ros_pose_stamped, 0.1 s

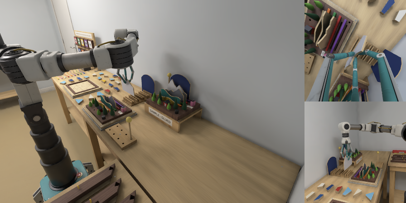R 543 -119 163, 1 0 -100, 100 -1 1, 11, tips 0 -7 199, 12 7 200, -12 7 199. Base. Camera 31 -996 554, 56 67 -48, 76 -65 -2
pose: {position: {x: 0.5434, y: -0.1191, z: 0.1626}, orientation: {x: 0.711, y: 0.703, z: 0.002, w: 0.003}}
gripper: {position: 0.0110}
thumb: {thumb_x: 0.0000, thumb_y: -0.0073, thumb_z: 0.1993}
index: {index_x: 0.0122, index_y: 0.0074, index_z: 0.1996}
middle: {middle_x: -0.0124, middle_y: 0.0067, middle_z: 0.1993}
base: {forward: 0.0000, left: 0.0000, turn_left: 0.000}

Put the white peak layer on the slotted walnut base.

pose: {position: {x: 0.4712, y: -0.1179, z: 0.1616}, orientation: {x: 0.711, y: 0.703, z: -0.002, w: 0.000}}
gripper: {position: 0.0003}
thumb: {thumb_x: 0.0000, thumb_y: 0.0012, thumb_z: 0.1964}
index: {index_x: 0.0085, index_y: 0.0004, index_z: 0.1977}
middle: {middle_x: -0.0093, middle_y: -0.0008, middle_z: 0.1970}
base: {forward: -0.0001, left: -0.0001, turn_left: 0.000}
